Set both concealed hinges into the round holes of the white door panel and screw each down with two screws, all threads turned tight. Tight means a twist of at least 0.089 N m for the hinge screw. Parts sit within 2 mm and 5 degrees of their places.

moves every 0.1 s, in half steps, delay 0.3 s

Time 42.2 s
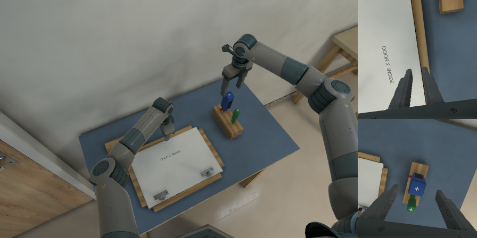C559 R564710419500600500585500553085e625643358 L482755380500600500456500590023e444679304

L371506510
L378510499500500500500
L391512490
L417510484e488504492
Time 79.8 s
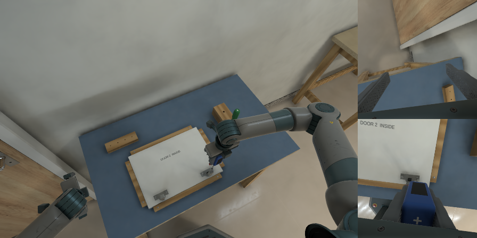C559 R543735340500600500590500543042e627667352 L398731306466588534464454581128e381653210

R502510499
R502512499
R504512499
R504512499501500502500
R504514499
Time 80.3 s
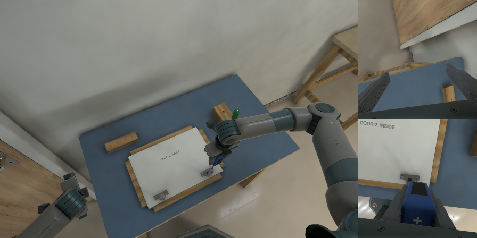C559 R543735340500600500590500543042e627667352 L398731306466588534464454581128e381653210

hold
hold
hold
hold
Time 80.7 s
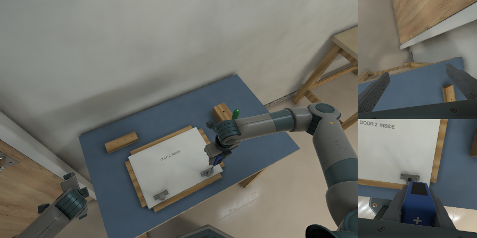C559 R543735340500600500590500543042e627667352 L398732306466588534464454581128e381653211

R502512499
hold
R504512499
hold
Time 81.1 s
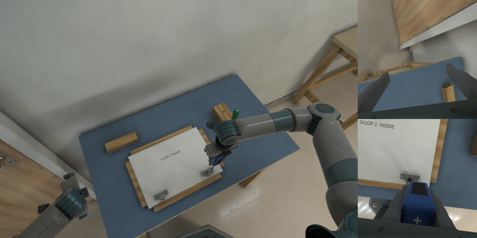C559 R543735340500600500590500543042e627667352 L398732306466588534464454581128e381653211

R504512499
R502512499
hold
R502512499
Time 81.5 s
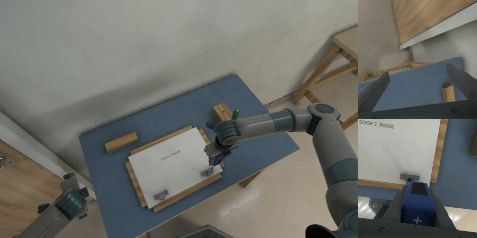C559 R543736340500600500590500543042e627667352 L398731306466588534464454581128e381653211

hold
R504512499
R504512499
hold
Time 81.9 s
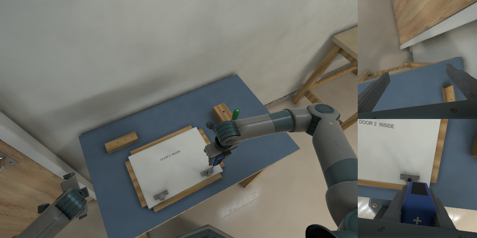C559 R543736340500600500590500543042e627668352 L398731306466588534464454581128e381653211

R502512499
R502512499
hold
R504512499
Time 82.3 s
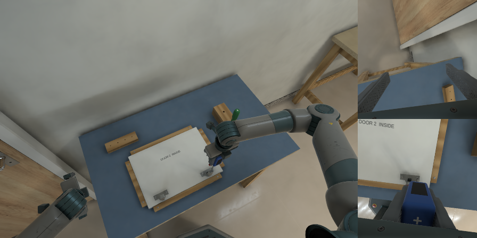C559 R543737340500600500590500543042e627668352 L398731306466588534464454581128e381653211

hold
R504514499
hold
hold
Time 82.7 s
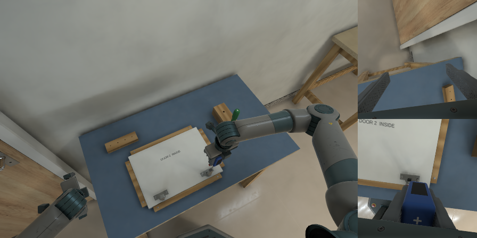C559 R543737340500600500590500544042e627668352 L398731306466588534464454581128e381653211

hold
hold
hold
hold
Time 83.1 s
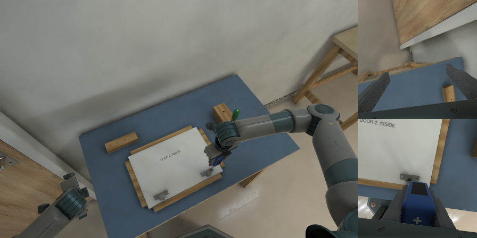C559 R543737340500600500589500545042e627668352 L398731306466588534464454581128e381653211

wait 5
R502510499501500502500
R502504499500496500500
R502500499500494500500
R502494499501492502500
R504486499
R501476497
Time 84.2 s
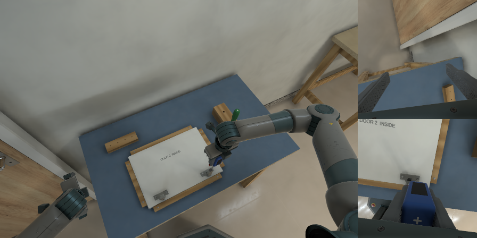C559 R543737340500600500589500545042e627668352 L398731306466588534464454581128e381653211

R485464495
R467462491500504500500
R446466482499508498500
R438472472500510500500
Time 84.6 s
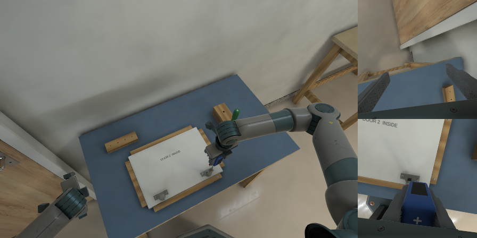C559 R543736340500600500588500548042e627667352 L398731306466588534464454581128e381653210

R452480465
R476488464501504502500
R496494474
L506496498
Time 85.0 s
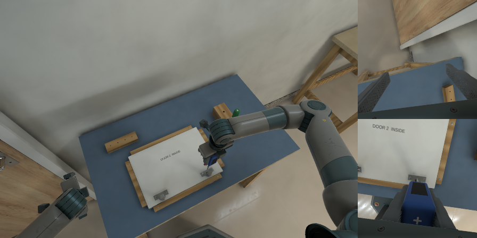C559 R536730338500600500589500546042e618666355 L398731306466588534464454581128e381653210

hold
hold
hold
hold
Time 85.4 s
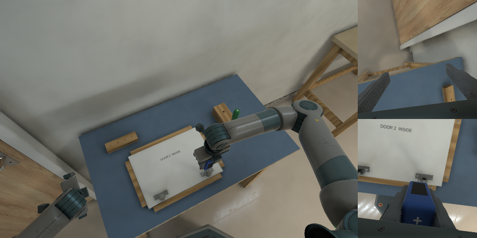C559 R531729333499600500590500543042e614667355 L398731306466588534464454581128e381653210

hold
R501504502
R498514507
R498520507
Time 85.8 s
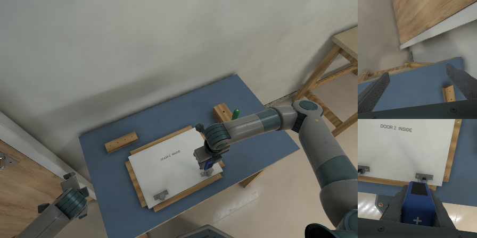C559 R531729333499600500590500543042e614667355 L398732306466588534464454581128e381653210

R500520504
R502516499
R501512497
R503510497
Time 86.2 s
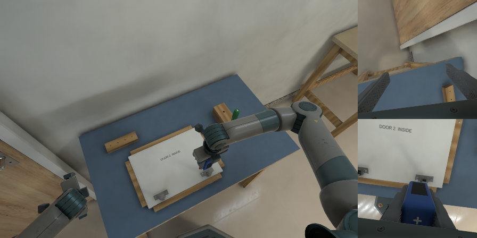C559 R531731334500600500590500543042e614668355 L398731306466588534464454581128e381653210

R502508499
R502504499
hold
R502502499
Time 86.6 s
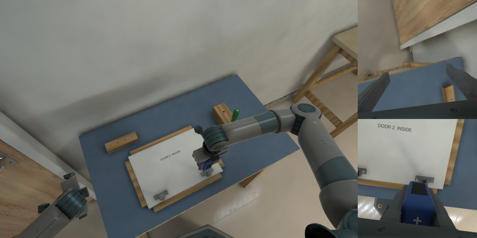C559 R531734334500600500590500543042e614670354 L398731306466588534464454581128e381653210

hold
hold
hold
hold
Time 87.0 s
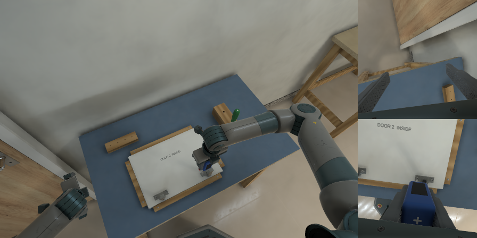C559 R531734334500600500590500543042e613670354 L398731306466588534464454581128e381653211

hold
hold
hold
hold
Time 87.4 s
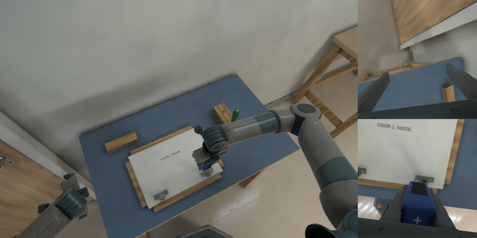C559 R531734334500600500590500543042e614670354 L398731306466588534464454581128e381653211

hold
hold
hold
hold
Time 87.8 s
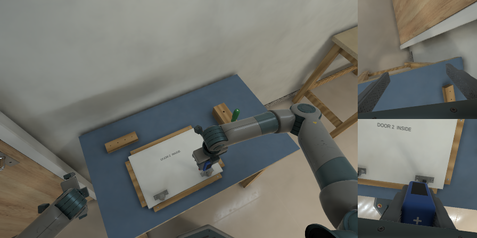C559 R531735334500600500590500543042e614670354 L398731306466588534464454581128e381653211

hold
hold
hold
hold
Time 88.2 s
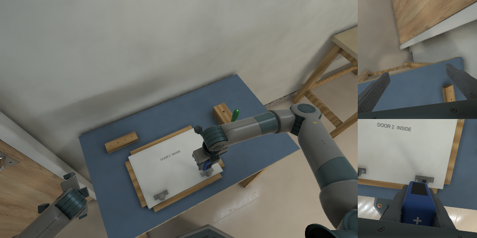C559 R531735334500600500590500543042e614670354 L398731306466588534464454581128e381653211

hold
hold
R502502499
R502506499
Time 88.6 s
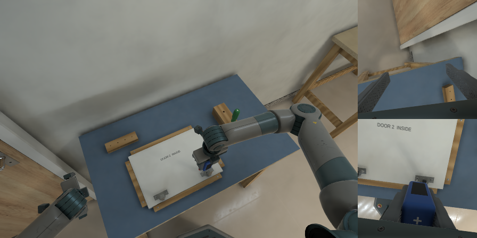C559 R531735334500600500590500543042e614670354 L398731306466588534464454581128e381653210

R502510499
R502512499
hold
R502512499
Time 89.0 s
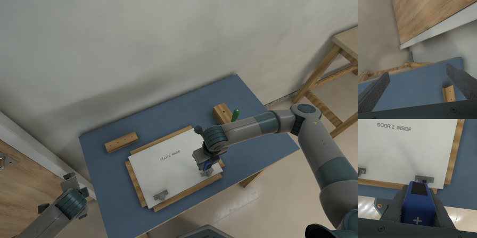C559 R531735334500600500590500543042e614670354 L398731306466588534464454581128e381653210

hold
R502512499
R502512499
R502512499
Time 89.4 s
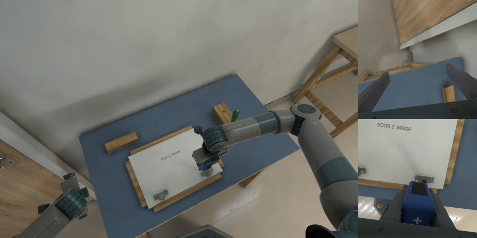C559 R531735334500600500590500543042e613670354 L398731306466588534464454581128e381653211

hold
hold
R502512499
hold
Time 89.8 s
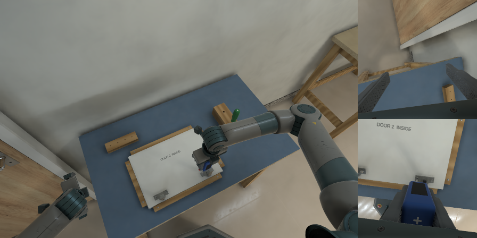C559 R531735334500600500590500543042e613670354 L398731306466588534464454581128e381653211

hold
R502512499
hold
R502512499
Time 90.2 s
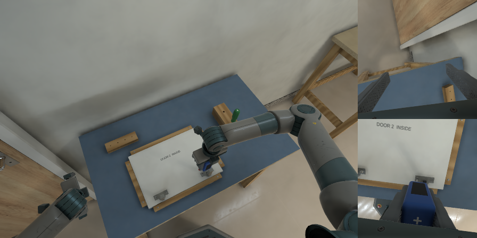C559 R531736334500600500590500543042e613671354 L398731306466588534464454581128e381653211

hold
hold
R502512499
R502512499
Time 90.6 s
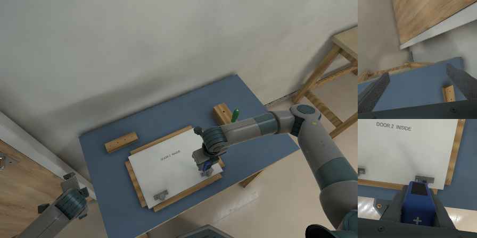C559 R531736334500600500590500543042e613671354 L398731306466588534464454581128e381653211

hold
R502512499
hold
R502512499
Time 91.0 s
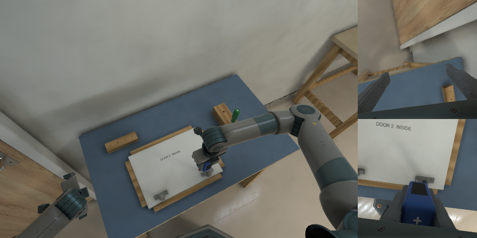C559 R531736334500600500590500543042e613671353 L398731306466588534464454581128e381653211

R502512499
hold
hold
R502514499
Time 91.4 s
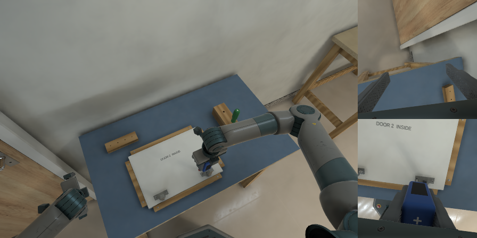C559 R531737334500600500590500544042e613671353 L398731306466588534464454581128e381653211

hold
hold
R502512499501506502500
hold
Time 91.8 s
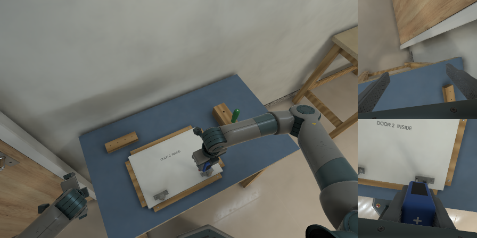C559 R531737334500600500589500545042e613671353 L398731306466588534464454581128e381653211

hold
R502514499
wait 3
R502508499501500502500
R504502499500496500500
R504496499500494500500
R504488499500492500500
R501476497
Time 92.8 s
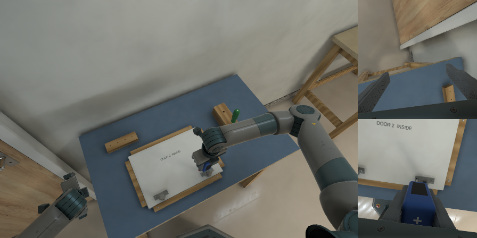C559 R531737334500600500589499545042e613671353 L398731306466588534464454581128e381653211

R495462493
R465464477
R434474461500502500500
R404482449500504500500
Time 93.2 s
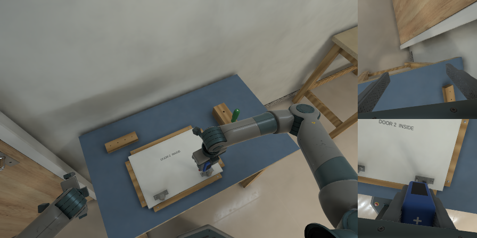C559 R531736334501600500587500548042e613670354 L398731306466588534464454581128e381653210

R390486441501506502500
R384488437501506502500
R385488434
R393488438501504502500
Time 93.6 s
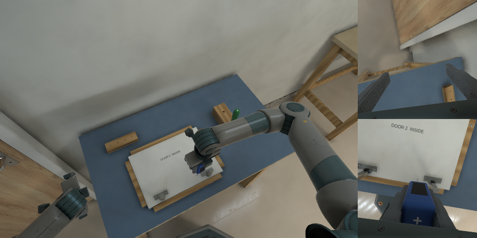C559 R523731330501600500588499548042e601670355 L398731306466588534464454581128e381653210

R401488443501504502500
R421490455501504502500
R445492467
R472494483
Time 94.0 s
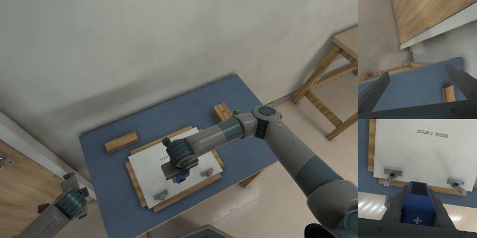C559 R502730319501600500589499545042e577672351 L398731306466588534464454581128e381653211

hold
hold
hold
R501496497
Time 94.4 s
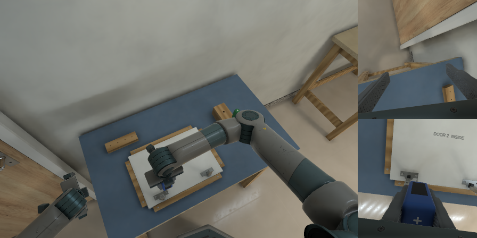C559 R488728312500600500590499543042e564672347 L398732306466588534464454581128e381653211

R501498497
R499504503
R497512508
R497518508498502501500
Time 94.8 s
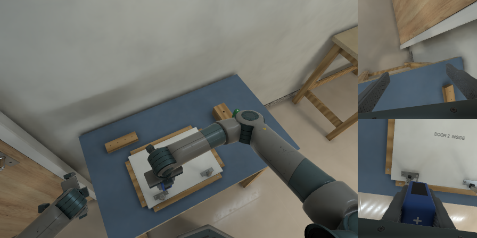C559 R488728312500600500590500543042e564672347 L398731306466588534464454581128e381653211

R499518503
R502516499
R504512499
R502510499
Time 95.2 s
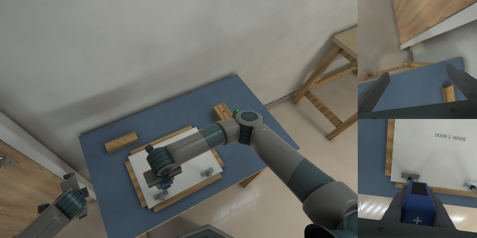C559 R487731313500600500590500543042e564673347 L398731306466588534464454581128e381653211

R502508499
hold
hold
hold
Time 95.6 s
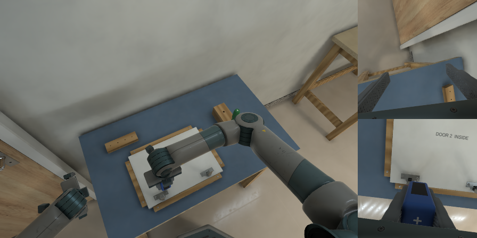C559 R487734313500600499590500543042e565675346 L398731306466588534464454581128e381653211

R502502499
R502506499
R502510499
R502512499
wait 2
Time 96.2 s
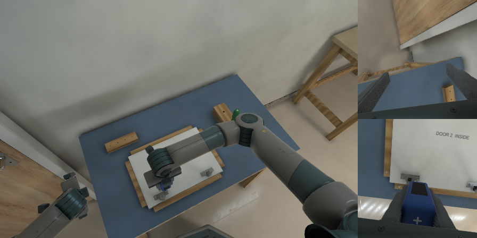C559 R487734313500600499590500543042e564675346 L398731306466588534464454581128e381653211

R502514499
hold
hold
hold
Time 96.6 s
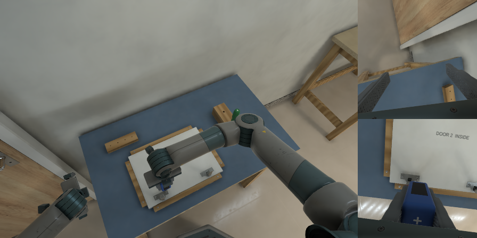C559 R487735313500600499590500543042e564675346 L398731306466588534464454581128e381653211

hold
hold
hold
R502512499
